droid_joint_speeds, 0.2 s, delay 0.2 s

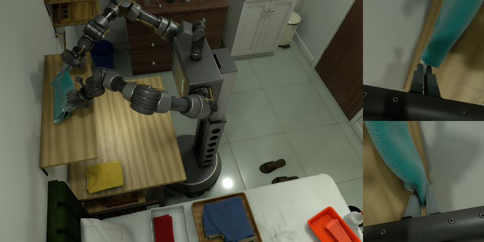R joints 124 16 -111 83 -57 -5 -114, 724 -111 1310, 71 14 -69, 70 0 72, 10. L joints 131 16 -121 90 -54 -5 80, 708 137 1310, 73 -6 -68, -68 -11 -72, 4. Torso joints 828. Base. Camera 435 1045 2429, -17 -54 -82, -97 24 5

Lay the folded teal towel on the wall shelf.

[-0.02, 0.06, -0.01, 0.33, -0.02, -0.27, 0.21, 0.95, -0.03, 0.05, -0.01, 0.34, -0.03, -0.31, 0.19, 0.98, 0.001, 0.000, 0.000, 0.00]
